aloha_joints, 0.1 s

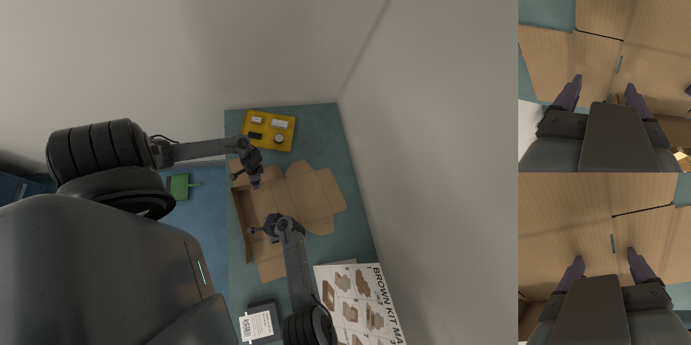R joints 33 -12 -93 44 -49 -43 138, 269 111 815, 0 0 -100, -12 -99 0, 80. L joints -12 32 -6 84 -56 -51 57, 291 361 845, 0 -4 -100, -12 -99 4, 80. Torso joints 672. Base. Head 66 69. Camera 183 51 1779, 15 33 -93, 91 -41 0
[-0.217, 0.555, -0.110, 1.474, -0.978, -0.894, 0.997, 0.85, 0.571, -0.210, -1.630, 0.776, -0.847, -0.743, 2.416, 0.85, 0.672, 0.000, 0.000, 0.000, 1.153, 1.200]

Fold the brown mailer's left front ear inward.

[-0.057, 0.530, -0.120, 1.311, -1.032, -0.882, 0.961, 0.85, 0.561, -0.234, -1.647, 0.711, -0.807, -0.714, 2.380, 0.85, 0.670, 0.000, 0.000, 0.000, 1.151, 1.200]
